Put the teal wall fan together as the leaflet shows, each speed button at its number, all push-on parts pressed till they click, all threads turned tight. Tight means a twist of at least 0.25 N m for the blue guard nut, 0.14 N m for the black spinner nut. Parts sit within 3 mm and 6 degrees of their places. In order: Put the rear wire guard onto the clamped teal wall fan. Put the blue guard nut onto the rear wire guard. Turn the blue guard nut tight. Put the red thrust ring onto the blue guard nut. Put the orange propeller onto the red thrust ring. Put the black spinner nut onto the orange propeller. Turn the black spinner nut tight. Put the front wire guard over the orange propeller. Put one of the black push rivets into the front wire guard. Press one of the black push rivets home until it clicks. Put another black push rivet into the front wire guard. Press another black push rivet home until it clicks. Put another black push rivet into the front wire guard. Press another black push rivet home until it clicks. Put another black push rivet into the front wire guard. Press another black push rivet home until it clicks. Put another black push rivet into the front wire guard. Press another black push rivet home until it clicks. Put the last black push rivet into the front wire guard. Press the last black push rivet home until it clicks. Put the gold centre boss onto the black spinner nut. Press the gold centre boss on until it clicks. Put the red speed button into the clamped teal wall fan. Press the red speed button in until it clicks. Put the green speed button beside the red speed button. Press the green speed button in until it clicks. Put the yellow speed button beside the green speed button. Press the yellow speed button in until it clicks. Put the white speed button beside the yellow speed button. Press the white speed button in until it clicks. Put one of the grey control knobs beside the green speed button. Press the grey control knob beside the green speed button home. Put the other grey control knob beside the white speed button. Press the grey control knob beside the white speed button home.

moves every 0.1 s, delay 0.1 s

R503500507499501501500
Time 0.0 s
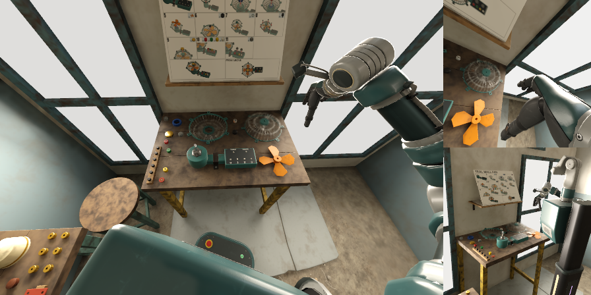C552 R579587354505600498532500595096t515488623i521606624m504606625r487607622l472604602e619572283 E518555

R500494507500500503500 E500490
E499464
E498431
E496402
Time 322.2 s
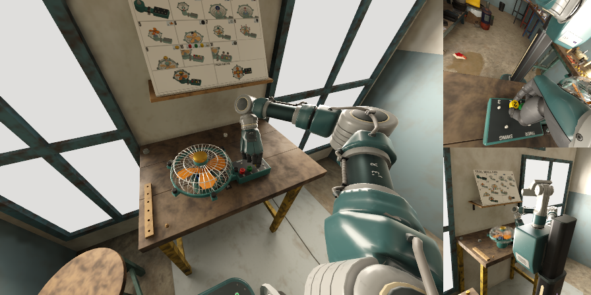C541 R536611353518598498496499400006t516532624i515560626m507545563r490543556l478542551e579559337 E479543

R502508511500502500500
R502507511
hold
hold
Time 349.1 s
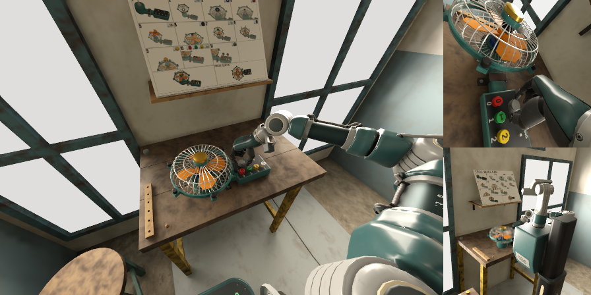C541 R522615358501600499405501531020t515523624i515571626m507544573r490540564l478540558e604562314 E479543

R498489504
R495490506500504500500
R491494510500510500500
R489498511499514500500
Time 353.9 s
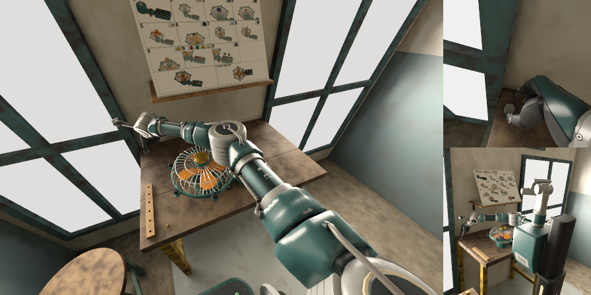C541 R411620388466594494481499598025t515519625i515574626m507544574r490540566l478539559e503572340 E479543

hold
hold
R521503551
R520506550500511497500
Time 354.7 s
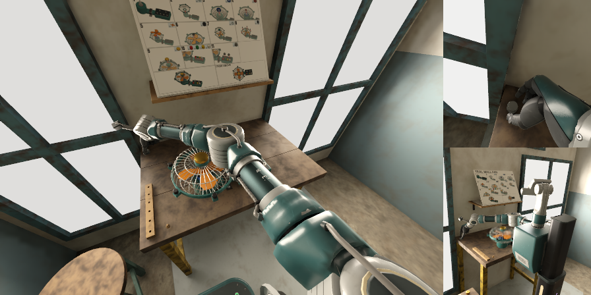C541 R410623387467594493480501598023t515521625i515574626m507544574r490540566l478539559e502573340 E479543

Rt500507499i500493499
Ri500495500
Rt500502500i500498500
R524502555t500508498i501492498m500500498r500500498l501500499
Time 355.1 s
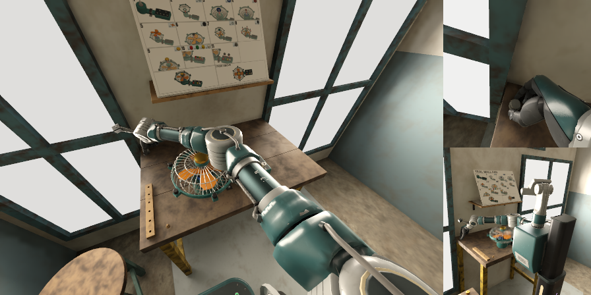C541 R410625386468594492479501598013t515528625i515567625m507544574r490540566l478539559e501575339 E479543

Rt501515495i502485495m500500497r500500497l501500497
Rt502518494i503483494m500500497r500500497
R524502554t502518494i503482494m500500497r500500497l501500497
Rm500500497r500500497
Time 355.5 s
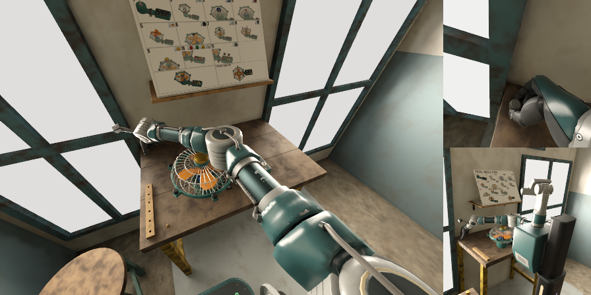C541 R410625386468594492479501598010t515529624i516565625m507544571r490540563l479540557e501575339 E479543

Rt502518495i502483495m500500497r500500497l500500498
R523500554m500500497r500500497l500500498
R522493553501511498500
R523486551m500500497r500501498l500501498e536469518
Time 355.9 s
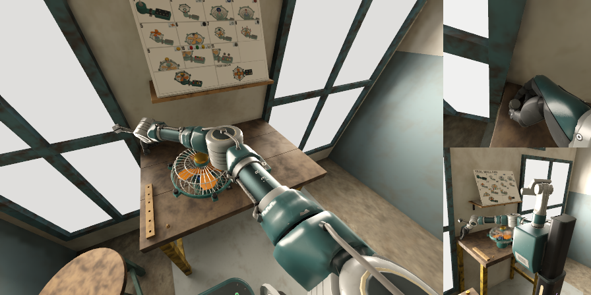C541 R410625386468594492480501598010t515530624i515566625m507544567r490540560l479540554e501574339 E479543

R529483545500510499500e547465521
R537485539500508499500m500500497r500501498l500501498e559464523
R550487533500506500500
R560492525500503501500
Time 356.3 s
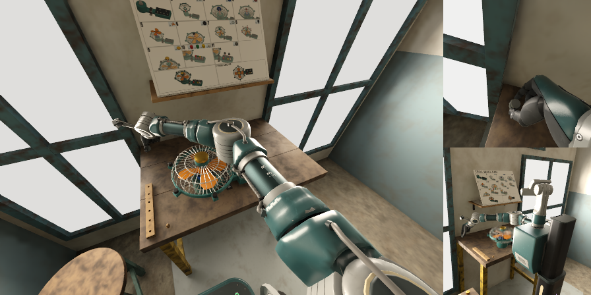C541 R414618386467594492479501598010t515530624i515566625m507544564r490541557l479541552e508569343 E479543

R567493520500501501500m500501499r499501499l500501499
R568495515500500500500
R567494512500500500500e594475497
R566494509499499500500e593475489
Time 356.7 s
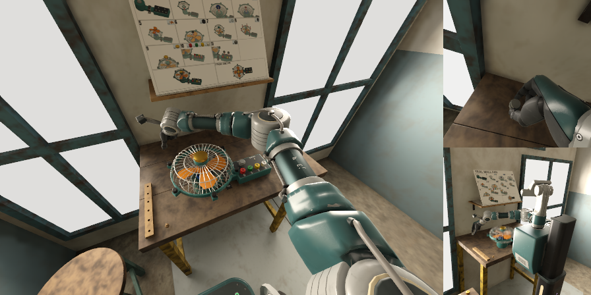C541 R437614385467594492475500597011t515530624i515566625m507545562r490542556l478542551e534566348 E479543

R566493507499498500500e591477482
R566495505498498499500e588480475
R565492504499498499500
R565493501499498499500
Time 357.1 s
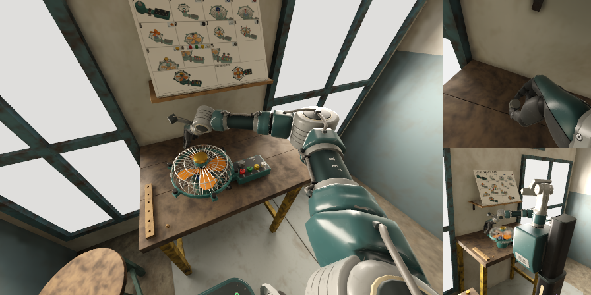C541 R467612383467594490470500595011t515530624i515566625m507545562r490542556l478542551e566562343 E479543

R565492498499498499500
R564493495499498499500
R562493491499497500500e576489440
R560494486499497500500
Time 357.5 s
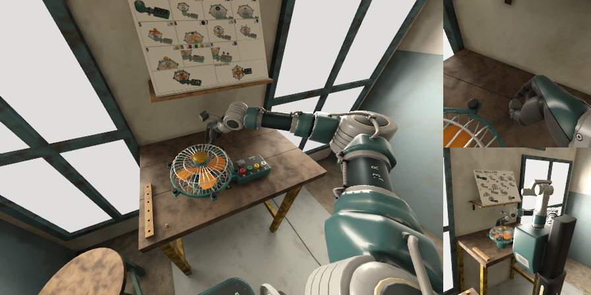C541 R490609380468594489467500594011t515530624i515566625m507545562r490542556l478542551e583561334 E479543

R560494482
R560494481498498499500
R558494481499498499500
R555497481499498499500
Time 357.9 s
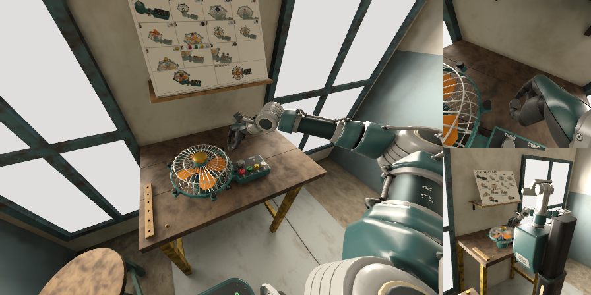C541 R518606371469594487464501593011t515530624i515566625m507545562r490542556l478542551e605561313 E479543

R545503484
R534508489499499500500
R519514495
R509516500
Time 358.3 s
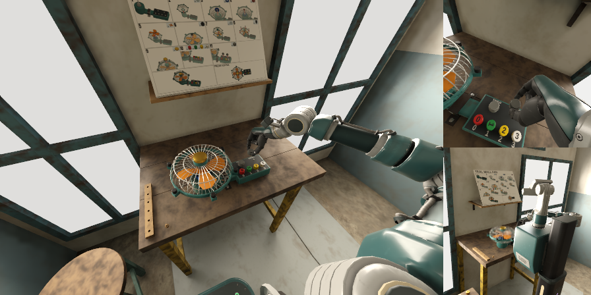C541 R533607365470594486462501593011t515530624i515566625m507545562r490542556l478542551e612562302 E479543

R503512503
hold
hold
hold
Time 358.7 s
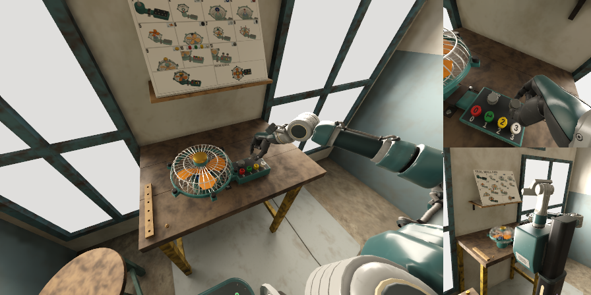C541 R536611364470594486462502592011t515530624i515566625m507545562r490542556l478542551e613562300 E479543

R501502503
R501503503t503517495i503482494r500501500
R502505502
R502504502
hold
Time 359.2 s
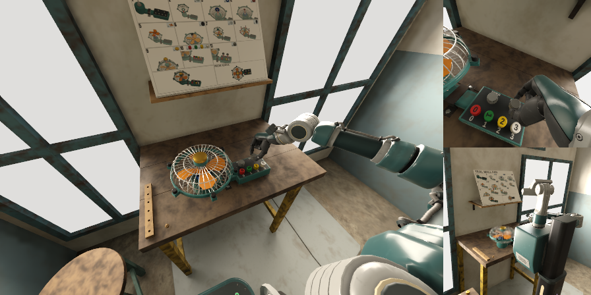C541 R536612364470594486462502592011t516530624i515566625m507545562r490542556l478542551e613563300 E479543

R500501503
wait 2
R500503503
R500505503
R500507503
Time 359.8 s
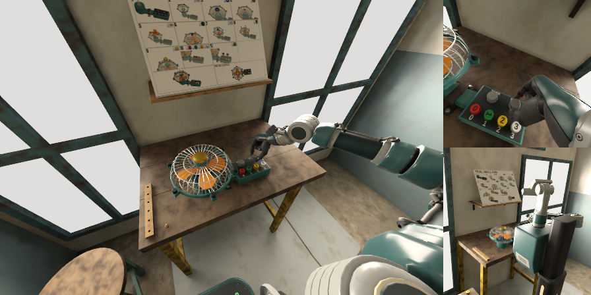C541 R536613364470594486462502592011t516530624i515566625m507545562r490543556l478542551e613563300 E479543

R501507503
R501505503
hold
hold
